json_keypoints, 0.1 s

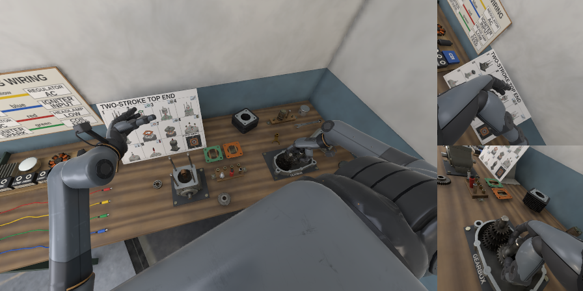R 269 -542 50, -20 14 -97, 93 35 -14, 13, tips 18 26 108, 26 65 109, 6 45 64, -14 43 56. L 549 -1 356, 37 -92 -10, -83 -38 40, 96, tips 17 13 122, 29 -106 123, 6 -107 125, -18 -107 121. Base. Camera 112 -34 739, 48 -27 -83, -48 -88 0
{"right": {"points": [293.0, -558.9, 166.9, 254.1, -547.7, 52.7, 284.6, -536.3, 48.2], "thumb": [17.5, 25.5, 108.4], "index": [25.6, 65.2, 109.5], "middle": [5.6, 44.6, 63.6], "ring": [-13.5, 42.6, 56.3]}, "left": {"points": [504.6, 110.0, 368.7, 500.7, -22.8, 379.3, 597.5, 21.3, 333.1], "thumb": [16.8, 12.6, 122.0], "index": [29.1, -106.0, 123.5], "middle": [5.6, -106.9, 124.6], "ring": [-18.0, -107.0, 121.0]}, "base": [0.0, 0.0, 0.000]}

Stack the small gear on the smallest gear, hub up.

{"right": {"points": [292.3, -559.3, 167.8, 252.7, -548.4, 53.8, 284.7, -536.4, 49.0], "thumb": [17.6, 24.0, 108.4], "index": [25.6, 66.7, 109.5], "middle": [5.6, 44.1, 63.9], "ring": [-13.4, 42.5, 56.4]}, "left": {"points": [504.4, 110.2, 368.7, 500.6, -22.6, 379.4, 597.4, 21.5, 333.2]}}
